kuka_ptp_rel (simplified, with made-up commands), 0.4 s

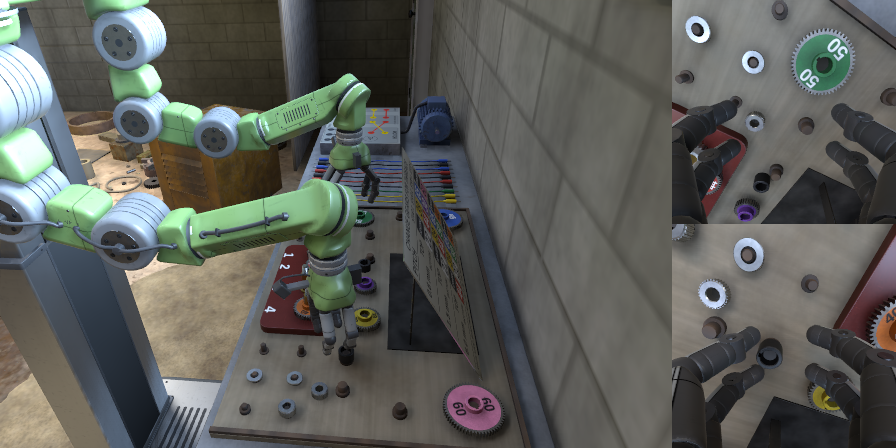R joints -1 -6 67 45 131 133 18, 533 -190 69, 0 0 -100, -41 91 0, 37, tips 18 -26 147, 18 26 146, -18 26 146, -18 -26 146. L joints 4 -5 69 47 123 145 -33, 529 224 110, 0 -1 -100, 88 48 -1, 76, tips 18 46 146, 18 -46 147, -18 -46 146, -18 46 146. Torso joints 758. Base. Camera 625 -765 656, -11 84 -53, 99 11 -4

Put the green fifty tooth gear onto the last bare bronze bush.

R: PTP_REL {A1 0.05, A2 -0.13, A3 0.09, A4 0.08, A5 0.01, A6 0.02, A7 -0.06}
R: GRIP(37.1)
L: PTP_REL {A1 6.34, A2 6.75, A3 -10.05, A4 -1.03, A5 6.28, A6 -8.54, A7 0.61}
L: GRIP(76.4)
